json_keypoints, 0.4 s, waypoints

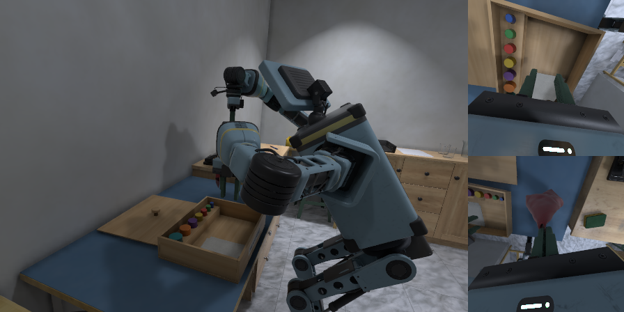R 495 18 336, 0 -1 -100, 41 -91 1, 3. L 384 305 143, 0 -1 -100, -100 0 0, 36. Base. Camera 141 978 462, 32 -91 -25, -94 -34 5
{"right": {"points": [494.3, 18.8, 456.4, 490.2, 28.4, 336.4, 499.4, 7.6, 336.5]}, "left": {"points": [383.6, 305.6, 263.3, 356.0, 304.9, 143.3, 411.9, 305.1, 143.4]}, "base": [0.0, 0.0, 0.000]}

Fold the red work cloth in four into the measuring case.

{"right": {"points": [493.8, 1.8, 462.7, 492.7, 13.2, 342.6, 495.4, -11.6, 342.8]}, "left": {"points": [383.2, 305.7, 263.4, 355.6, 305.0, 143.3, 411.4, 305.2, 143.4]}, "base": [-0.1, -0.1, 0.000]}
